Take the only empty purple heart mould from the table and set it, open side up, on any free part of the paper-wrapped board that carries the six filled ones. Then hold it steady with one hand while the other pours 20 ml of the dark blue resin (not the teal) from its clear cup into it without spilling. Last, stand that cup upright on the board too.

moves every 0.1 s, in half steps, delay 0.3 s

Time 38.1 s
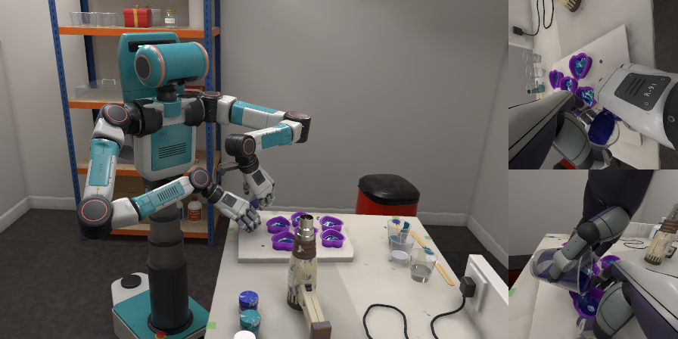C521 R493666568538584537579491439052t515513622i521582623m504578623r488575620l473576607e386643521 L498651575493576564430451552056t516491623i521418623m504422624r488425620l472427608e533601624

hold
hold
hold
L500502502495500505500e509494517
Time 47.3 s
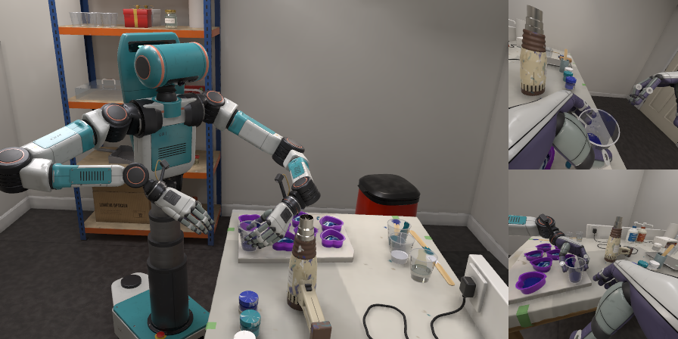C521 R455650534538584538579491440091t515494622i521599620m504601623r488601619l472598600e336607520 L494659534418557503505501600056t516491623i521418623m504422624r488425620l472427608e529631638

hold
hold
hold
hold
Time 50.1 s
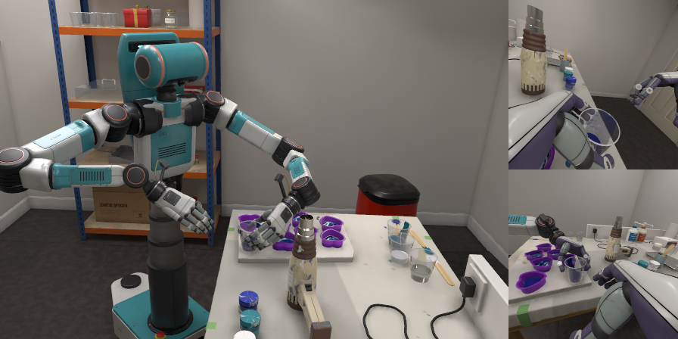C521 R455650535538584538579491440091t515494622i521599620m504601623r488601619l472598600e336607520 L494660535418557503504501600077t515500622i521406622m504409623r488410620l473414605e529631638

Li500501500
L504498501
L509494503
L521484502e508486501
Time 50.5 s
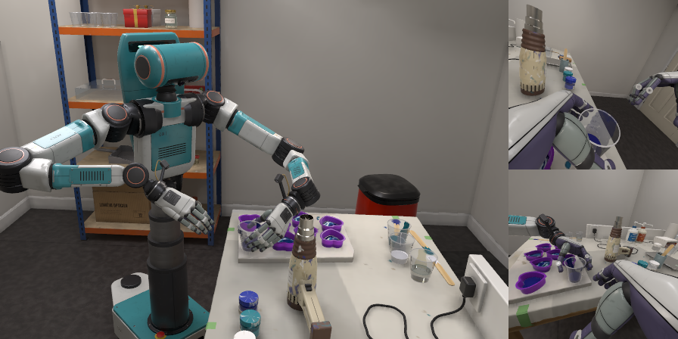C521 R455650534538584537579491439091t515494622i521599620m504601623r488601619l472598600e336607520 L494660534418557503505501600086t515503622i521402621m504402622r487402620l472404601e529631638

L533474500e510480496
L545462502e510476496
L552452507e512474498
L553444513e515470504
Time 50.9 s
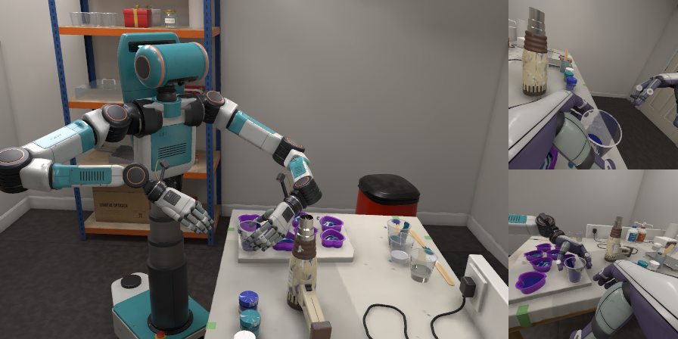C521 R455650534538584538579491439091t515494622i521599620m504601623r488601619l472598600e336607520 L498657534418557503504501600086t515503622i521403621m504402622r487402620l472404601e530628637

L548440520
L541438523
L533440527
L524452524
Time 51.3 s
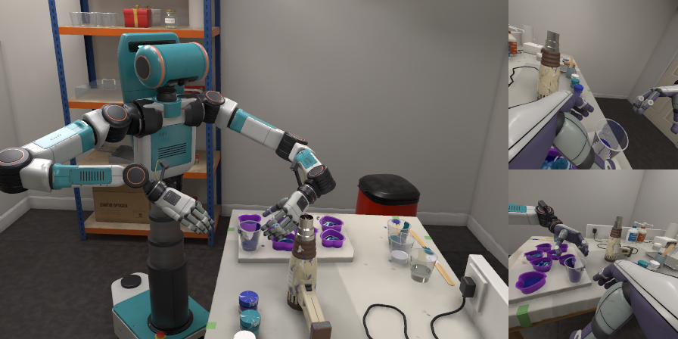C521 R455650534538584538579491440091t515494622i521599620m504601623r488601619l472598600e336607520 L509647536418557503505501600086t515503622i521403621m504402622r487402620l472404601e533622639

L515466518
L508480509
hold
R498498500 L498498502
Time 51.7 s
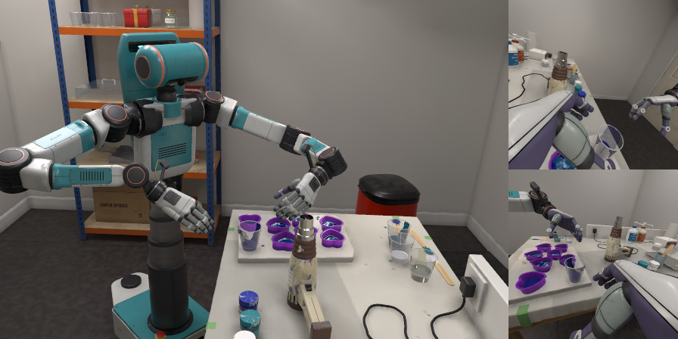C521 R455650534538584538579491440091t515494622i521599620m504601623r488601619l472598600e336607520 L515635541418557503504501600086t515503622i521403621m504402622r488402620l472404601e535617642

hold
R502500500
hold
hold
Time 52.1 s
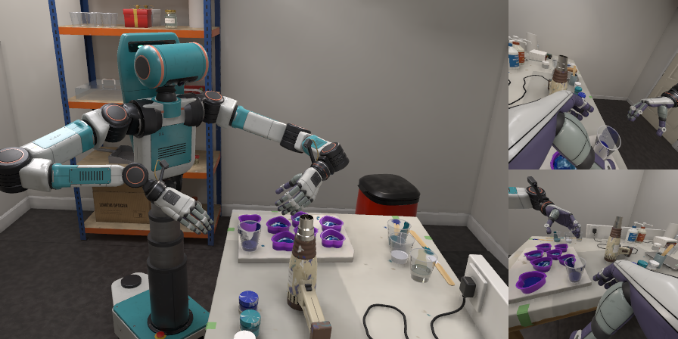C521 R455650534538584537579491439091t515494622i521599620m504601623r488601619l472598600e335607520 L516634542418557503505501600086t515503622i521403621m504402622r488402620l472404601e535617642

hold
hold
L496498501
hold
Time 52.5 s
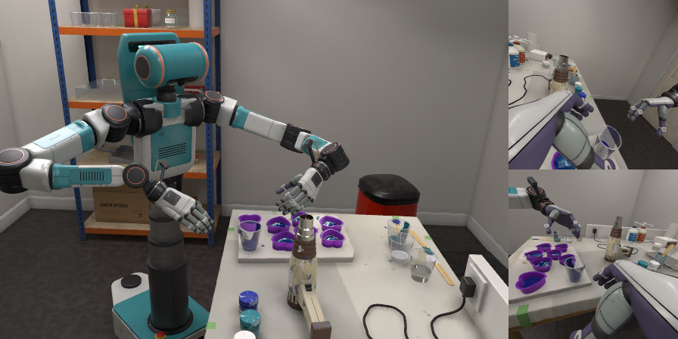C521 R455650534538584538579491440091t515494622i521599620m504601623r488601619l472598600e336607520 L516634542418557503504501600086t515503622i521403621m504402622r488402620l472404601e535617642

hold
L500500500
hold
hold
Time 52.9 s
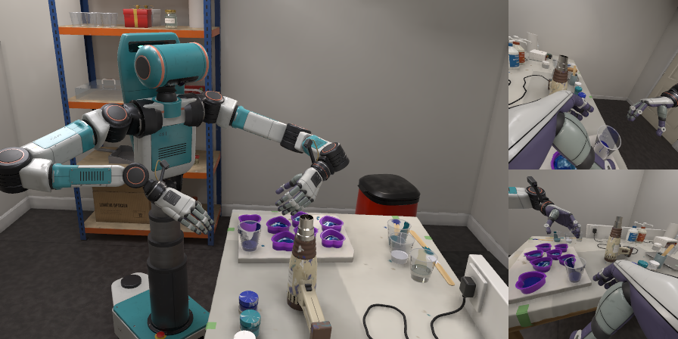C521 R455650534538584537579491440091t515494622i521599620m504601623r488601619l472598600e335607520 L516634542418557503505501600086t515503622i521403621m504402622r488402620l472404601e535617642

hold
hold
hold
hold
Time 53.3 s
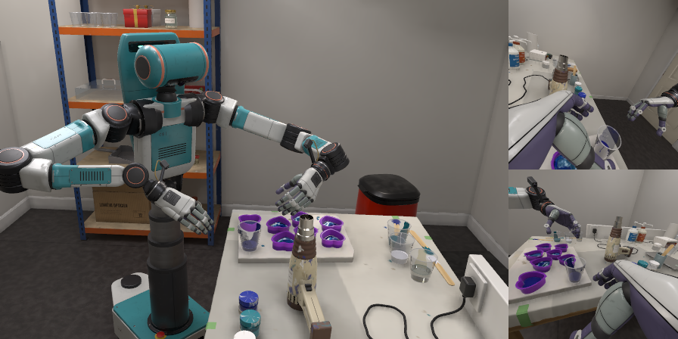C521 R455650534538584537579491439091t515494622i521599620m504601623r488601619l472598600e335607520 L516634542418557503505501600086t515503622i521403621m504402622r488402620l472404601e535617642

hold
hold
hold
hold
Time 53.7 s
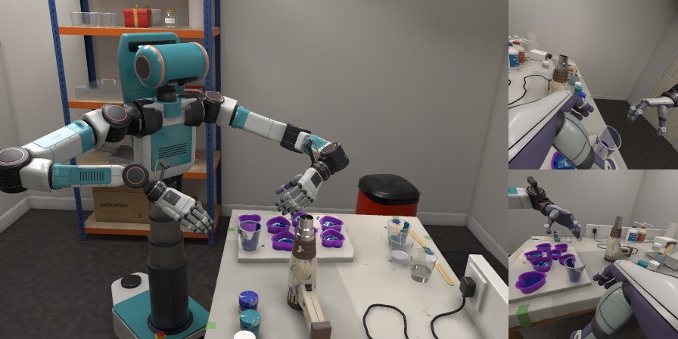C521 R455650534538584537579491439091t515494622i521599620m504601623r488601619l472598600e335607520 L516634542418557503505501600086t515503622i521403621m504402622r488402620l472404601e535617642

hold
hold
hold
L500500500
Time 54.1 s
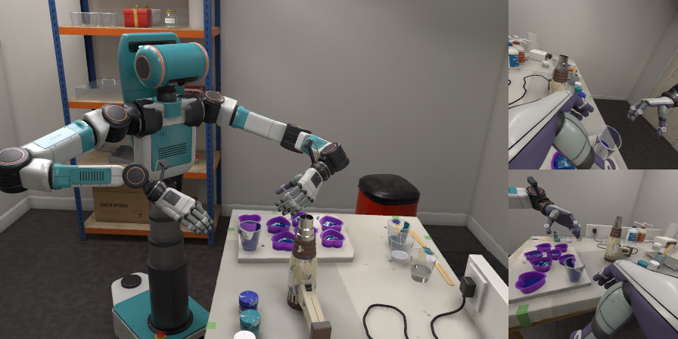C521 R455650534538584538579491440091t515494622i521599620m504601623r488601619l472598600e336607520 L516634542418557503505501600086t515503622i521403621m504402622r488402620l472404601e535617642

hold
hold
L500498500
hold
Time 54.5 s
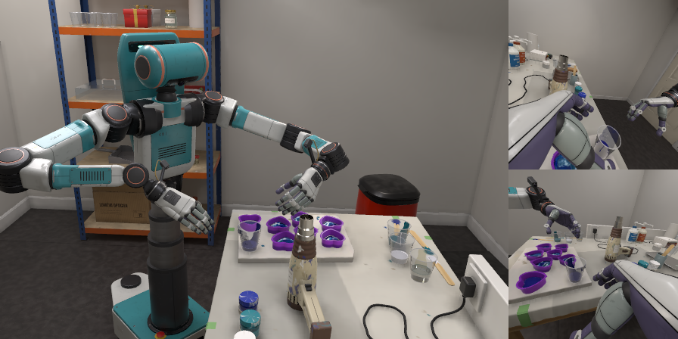C521 R455650534538584537579491440091t515494622i521599620m504601623r488601619l472598600e335607520 L516634542418557503505501600086t515503622i521403621m504402622r488402620l472404601e535617642

hold
hold
hold
hold
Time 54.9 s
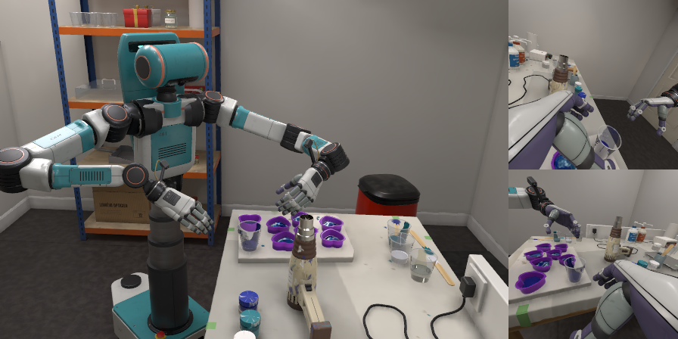C521 R455650534538584537579491439091t515494622i521599620m504601623r488601619l472598600e335607520 L516634542418557503505501600086t515503622i521403621m504402622r488402620l472404601e535617642

hold
hold
hold
hold
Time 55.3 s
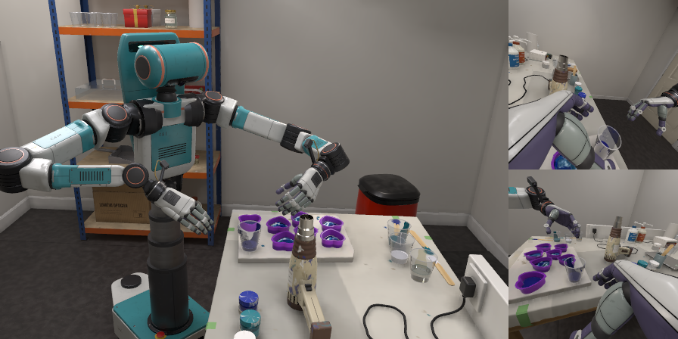C521 R455650534538584537579491439091t515494622i521599620m504601623r488601619l472598600e335607520 L516634542418557503505501600086t515503622i521403621m504402622r488402620l472404601e535617642

hold
hold
hold
hold
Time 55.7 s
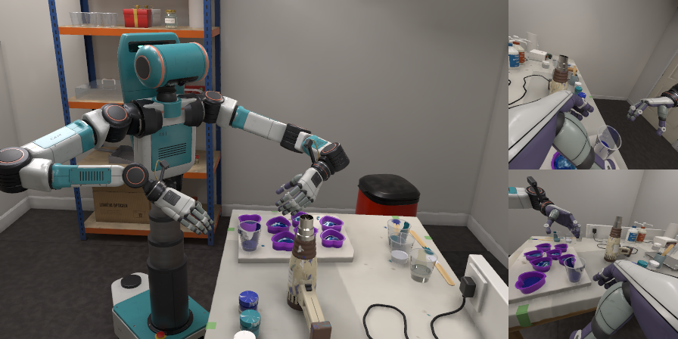C521 R455650534538584537579491439091t515494622i521599620m504601623r488601619l472598600e335607520 L516634542418557503505501600086t515503622i521403621m504402622r488402620l472404601e535617642

hold
hold
hold
R500498502
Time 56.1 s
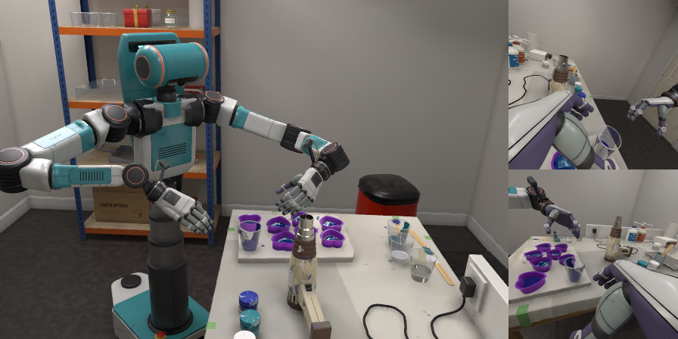C521 R455650534538584537579491439091t515494622i521599620m504601623r488601619l472598600e335607520 L516634542418557503505501600086t515503622i521403621m504402622r488402620l472404601e535617642

hold
R500500500 L500500500
R502500500 L502500500
hold
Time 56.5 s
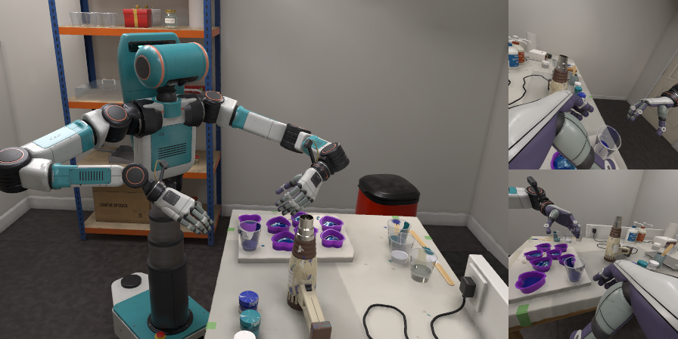C521 R455649534538584537579491439091t515494622i521599620m504601623r488601619l472598600e335607520 L515633542418557504505501600086t515503622i521403621m504402622r488402620l472404601e535617642

hold
hold
hold
hold
